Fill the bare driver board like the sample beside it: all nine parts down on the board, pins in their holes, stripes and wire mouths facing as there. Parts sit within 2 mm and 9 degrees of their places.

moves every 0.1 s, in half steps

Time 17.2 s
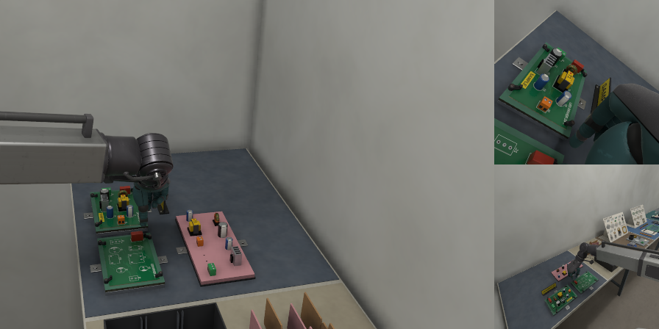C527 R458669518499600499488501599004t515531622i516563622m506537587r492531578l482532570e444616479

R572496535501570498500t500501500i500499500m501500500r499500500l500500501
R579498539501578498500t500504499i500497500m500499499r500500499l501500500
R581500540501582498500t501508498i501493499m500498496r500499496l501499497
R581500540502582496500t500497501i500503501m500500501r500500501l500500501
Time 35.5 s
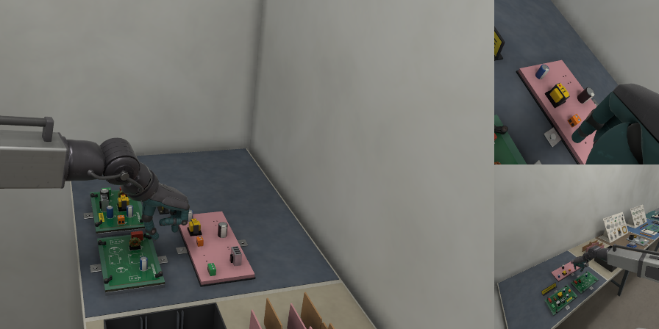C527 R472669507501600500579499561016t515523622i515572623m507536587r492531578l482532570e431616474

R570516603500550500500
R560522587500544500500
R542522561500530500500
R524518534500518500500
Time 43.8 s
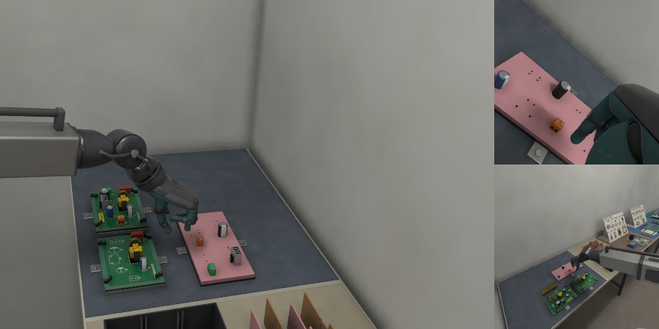C527 R479669509499600500595501531009t515528622i516569623m506536586r491531578l482532570e433616484

R568522529i500498500
R543534517i500498500
R520534505t500503499
R504526500t500509498i500494499m500499497r500499497l501500498
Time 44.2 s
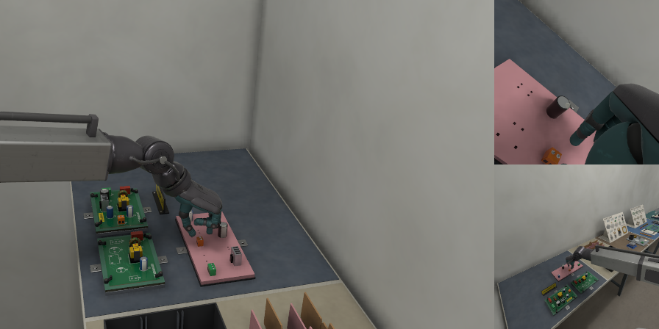C527 R489675514500600500595500531007t515529622i516567623m506536586r491531578l482532570e443621489

Rt499500500i500499500m500500501r500500499l500500501
Rt500501500i500498500m500500501l500500501
R501500498t501505499i501494499m500499498r500499497l501500499
Rt500497501i499501500m500501500r500500501l500501501
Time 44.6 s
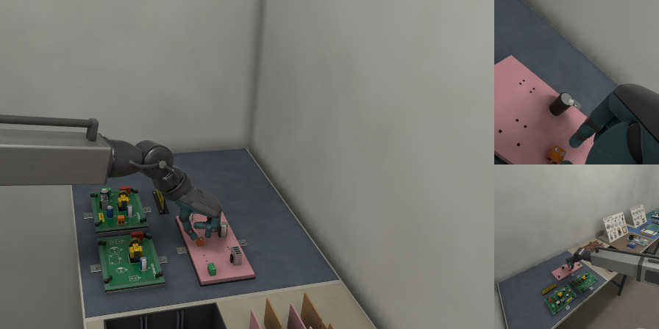C527 R489677514500600500595500531001t515533621i516563622m506536586r491531577l482532569e443623489

Ri499503500m500501501r500500501
R501508503
R498514508t500499500
R497518510t500503499i500502500
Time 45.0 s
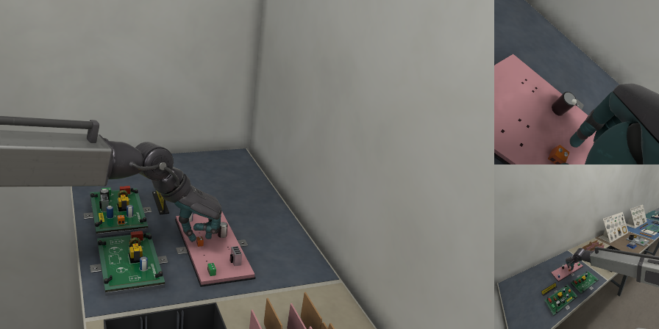C527 R489678515500600500595500531006t515530622i515566622m506537587r491531578l482533570e443624489

R499518506t501508498i501497500m500499498r500500498l501500499
R501514503t500502500i500502500m500499500r500500499l501500501
R500508500t500500501i500499500m500500501
Ri500497500m500501501l500500501
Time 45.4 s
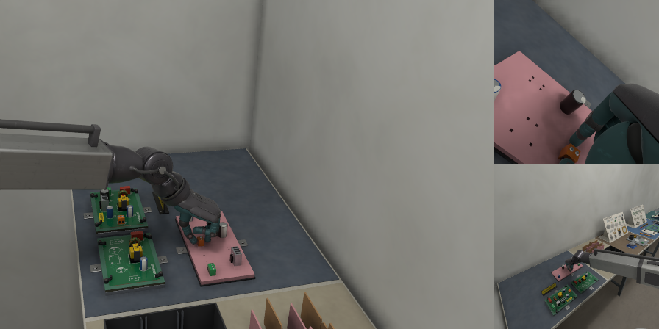C527 R488681516500600500595500531003t515533622i516566623m506536587r491531578l482532570e442627490

Rt500501500i500497500
Rt501507498i501493499m500499497r500499496l501499498
Rt500503500i500501500m500499500r500500499l500500501
Rt499503501i500499500m500500501
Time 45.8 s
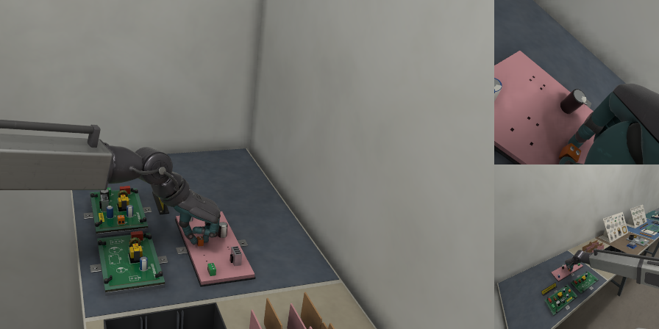C527 R488681516500600500595500531000t516536621i516562622m506536586r492531577l482532569e442626490

Rt500502499i501495499m500500501l500501501
Rt501508496i502488497m500499497r500499496l501500497
Rt502513494i503484496m500498496l502499496
Ri502486496m500498496r500499496
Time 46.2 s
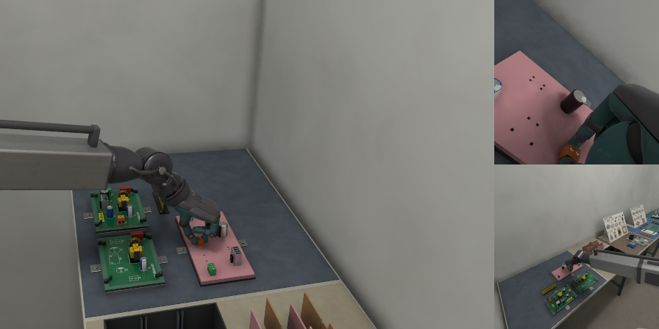C527 R488681516500600500595500531000t515536621i517560622m506535584r492531575l482532567e442626490

Rt502514495m500498496r500499496l502500496
Rm500498496r500499496l502500496
Rm500499496r500499496
Rm500499496r500499496l501499496
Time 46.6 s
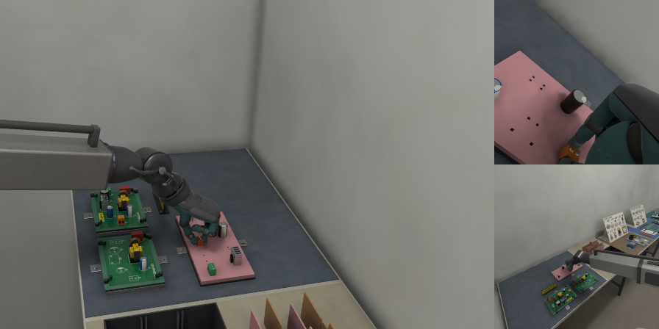C527 R488681516500600500595500531000t515536621i517559622m506533580r492529571l483531563e442626490

R501498498t502515494m501499496r500499496l500499496
R501484498m501499496r500499496
R501466498m500499496r500499496l500500498
R501446498500498500500
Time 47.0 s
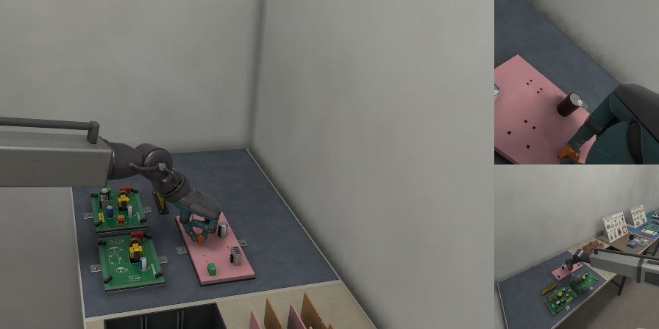C527 R488678516500600500595500531000t515536621i517559622m507532575r492528567l483530558e442624490

R498436495500494500500m500500497r500500497l501501499
R488448483500480500500
R476470468500464500500
R461488452502444501500m500501498r500501498
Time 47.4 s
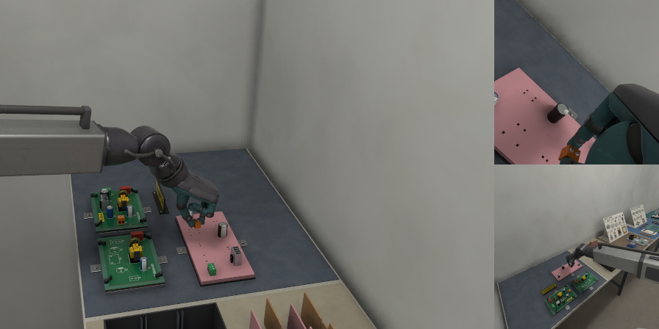C527 R486668513500600500590500544000t515536621i517559622m507532572r492528565l483531557e441615484

R450496442501430503500
R447500436499424502500
R447500436500422500500
R447500436502420501500
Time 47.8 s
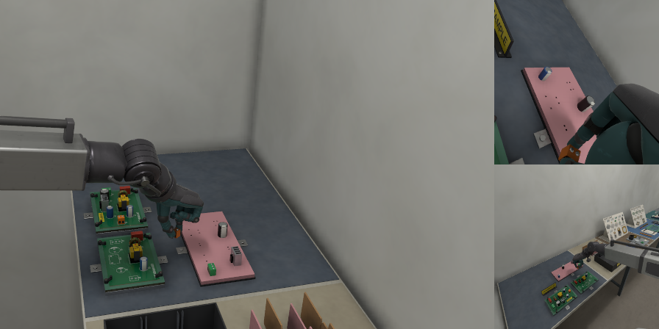C527 R475667501501600500556500583000t515536621i517558622m507532570r492529565l483531557e439614465

R447500436501420503500
R445502435501420503500
R446502438501422503500
R453506446498432504500
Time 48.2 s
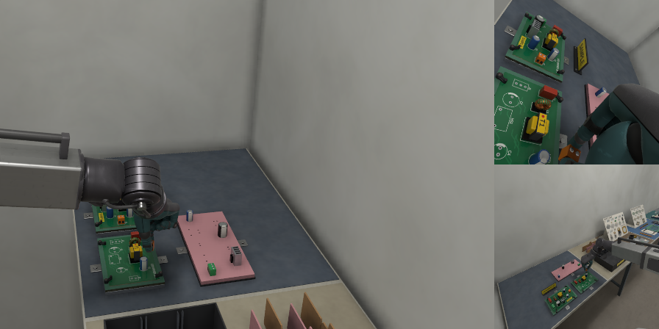C527 R463667488502600501503499600000t515536621i517558622m507532570r492529565l483531557e442614452

R464514456498446504500t503515494r499500498
R478534472498466504500
R491548487498484504500
R498546495
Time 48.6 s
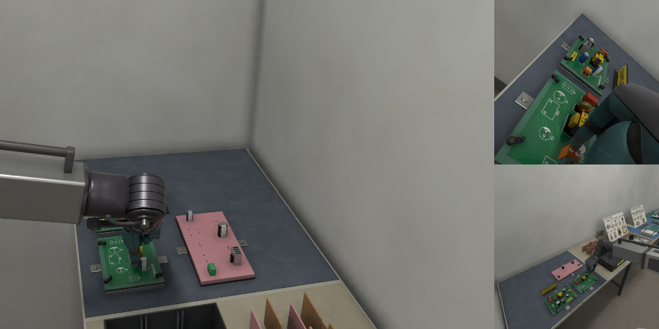C527 R458673482501600501476499597000t515536621i517558622m507532570r492529564l483531557e444619448

R501532498
R500516500500500500500
R500506500
hold
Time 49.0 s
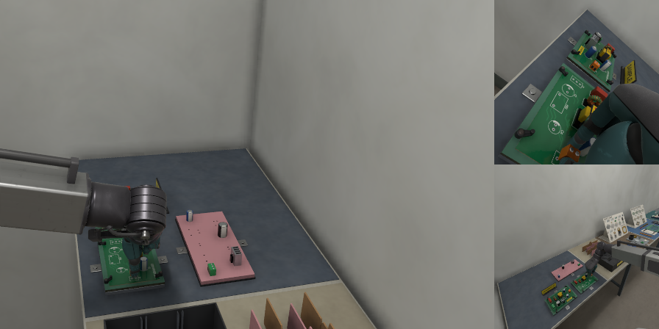C527 R458678482500600501475500597000t515536621i517558622m507532570r492529564l483531557e444623448

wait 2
R503502499
R503506499498498499500
R501510498
R500510500
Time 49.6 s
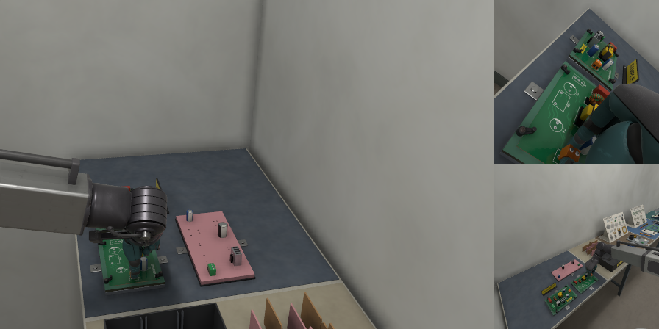C527 R458679482501600500475500597000t515536621i517558622m507532570r492529564l483531557e445624449

R500510500
R503508499
hold
R501502498
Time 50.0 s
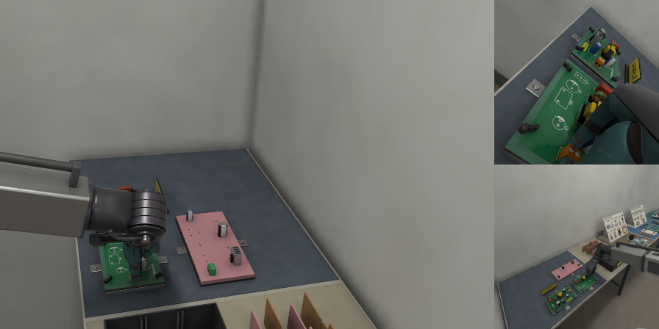C527 R458680482501600500474500597000t516536621i517559622m507532570r492529564l483531557e445625449

hold
hold
Rt503511496i501491498
Rt501504499i500497499r500500499l500500501
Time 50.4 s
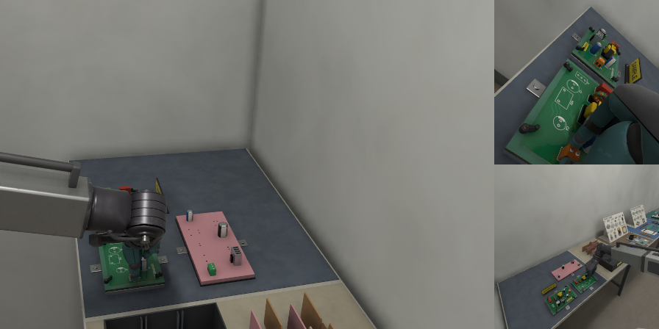C527 R458680482501600500475500597000t516536621i517559622m507532570r492529564l483531557e445625449

Rt500499500i500501500r500500501l501500500
Rr499500500l501500500
Rt500499500r500500499l501500500
Ri500501500r500500499
Rt500497500i500503501
Rt500494500i499507501m500501505r500500503l500499503
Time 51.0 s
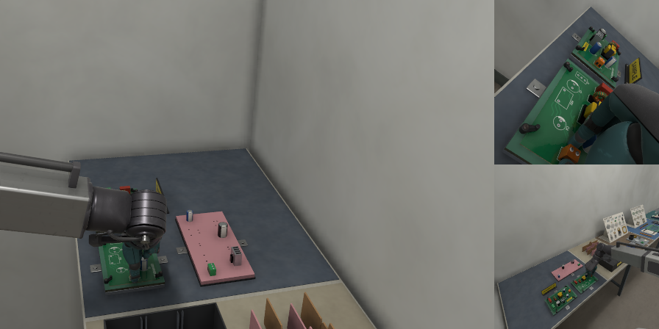C527 R458680482501600500475500597000t516533622i516561622m507532570r492529565l483531556e445625449

Rt500495500m500502509r500501506l499500508
Rt500498500i499503500m500502509l499500507
Rm499503509l499502509
Rm499502507r499501503
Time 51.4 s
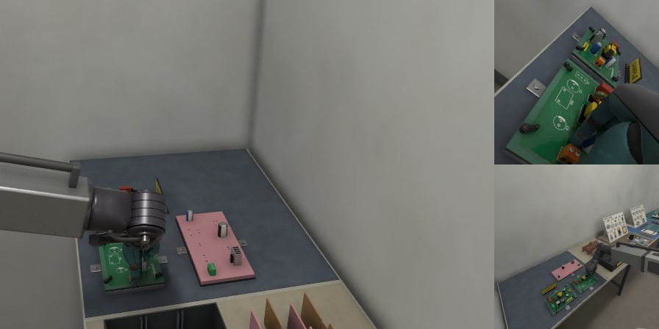C527 R458681482501600500475500597006t515529622i515566623m507535580r492530571l482531564e445625449

Rm500501503r499501503l500501506
Rm500501502r499501503l501501504
Rm500500502r500501503l501501502
R500498500r500501503l501501502
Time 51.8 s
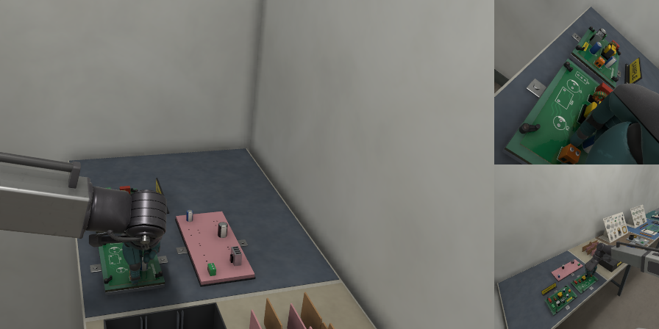C527 R458680482501600500475500597007t515529622i515566622m506536585r492531576l481532570e445625449

R500484500m500500502
R502466501
R506450505
R511446519500502500500t500498500i500501500
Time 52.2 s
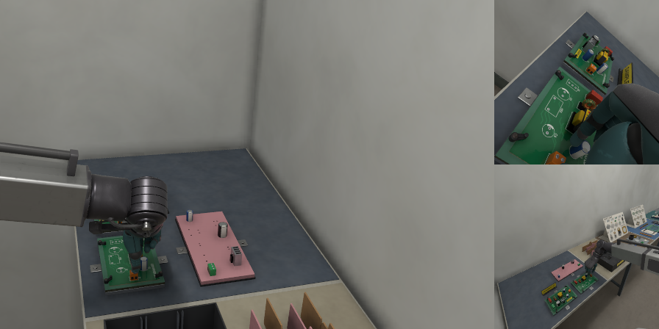C527 R458671483501600500475501597007t515529622i515567622m506536587r491532578l481532571e445617450

R522462546502508501500
R534484577502514501500
R545498600500518500500
R551500614500518500500
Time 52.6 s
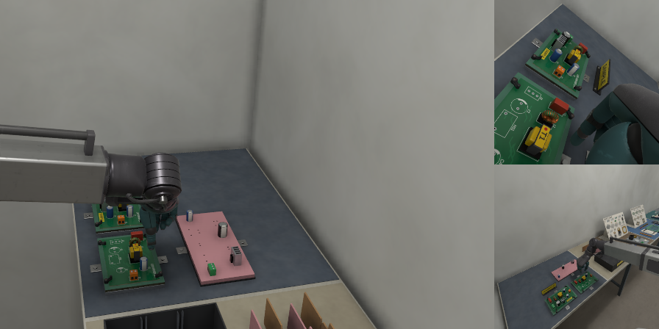C527 R465669500500600499484501599009t515527622i515567622m506536587r491532578l481532571e449616461

R553500619500520500500
R552500621503520499500
R552500621503520499500
R552502617503520499500
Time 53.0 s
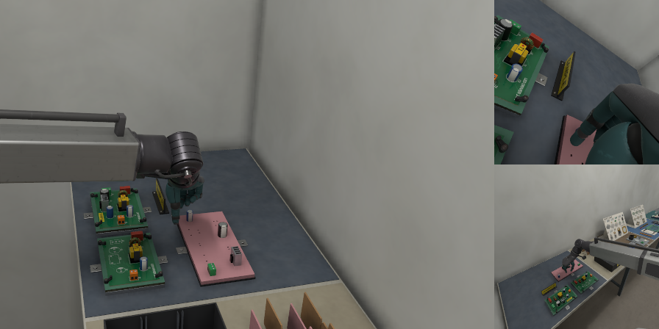C527 R476669525499600499498501600009t515527622i515567622m506536587r491532578l481532571e457616483

R547514603501518498500
R537524583501514498500
R523526554503510499500
R511524523
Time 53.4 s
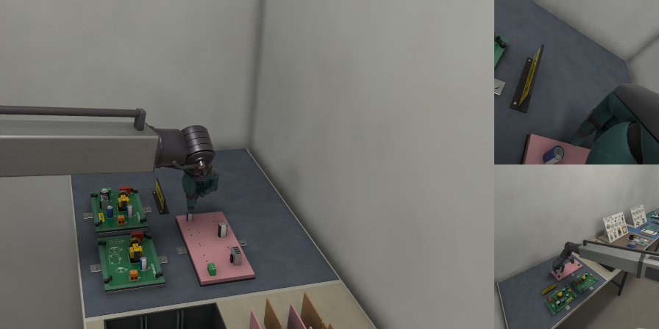C527 R482674540499600500507500600009t515527622i515567622m506536587r491532578l481532571e463621499

R504514506
hold
R501500498
hold
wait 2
